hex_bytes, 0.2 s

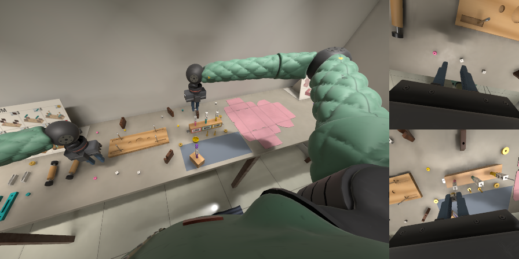R 4 500 595, 0 100 0, 95 0 30, 13. L -459 564 289, 1 100 0, 96 -1 29, 31. Base. Head -17 49. Camera 696, 0 76 65, 100 0 0

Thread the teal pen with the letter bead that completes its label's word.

8007FA7FE800800800EC177E6018F27F9801800B6C800800800800800
